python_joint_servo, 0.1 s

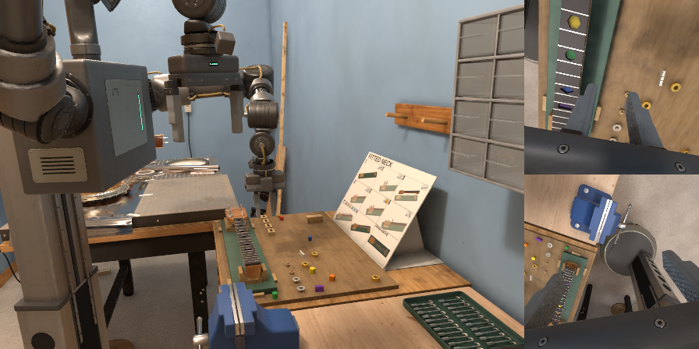R joints 153 39 -125 130 -67 41 -141, 381 -280 1342, 0 0 -100, -70 -72 0, 110. L joints 96 20 -113 114 -68 -3 104, 449 149 1043, -1 0 -100, 98 21 -1, 33. Torso joints 905. Base. Camera 502 -921 1417, -5 97 -23, 100 4 -4
right.servo_j([2.664, 0.683, -2.182, 2.270, -1.174, 0.713, -2.468])
right.gripper.move(0.110)
left.servo_j([1.677, 0.355, -1.980, 1.986, -1.190, -0.049, 1.815])
left.gripper.move(0.033)
torso.move(0.905)
base.move(0.000, 0.000, 0.000)

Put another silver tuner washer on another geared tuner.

right.servo_j([2.660, 0.686, -2.183, 2.272, -1.172, 0.708, -2.467])
left.servo_j([1.629, 0.219, -2.000, 1.789, -1.149, -0.032, 1.765])
torso.move(0.907)
